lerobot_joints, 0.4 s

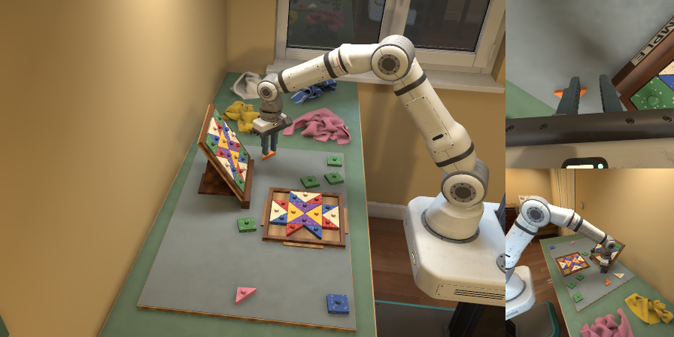R joints 18 35 87 0 59 25, 622 -188 87, -1 0 -100, 68 73 -1, 26. Torso joints 451. Base. Camera 522 1093 925, 10 -81 -58, -99 -13 2
{"j1.pos": 18.4, "j2.pos": 34.5, "j3.pos": 86.6, "j4.pos": -0.3, "j5.pos": 59.4, "j6.pos": 24.8, "grip.pos": 23, "t1.pos": 451.3, "forward.pos": 0.0, "left.pos": 0.0, "turn_left.pos": 0.0}

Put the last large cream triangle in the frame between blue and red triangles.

{"j1.pos": 21.0, "j2.pos": 49.1, "j3.pos": 60.3, "j4.pos": -0.2, "j5.pos": 70.8, "j6.pos": 23.4, "grip.pos": 23, "t1.pos": 451.3, "forward.pos": 0.0, "left.pos": 0.0, "turn_left.pos": 0.0}
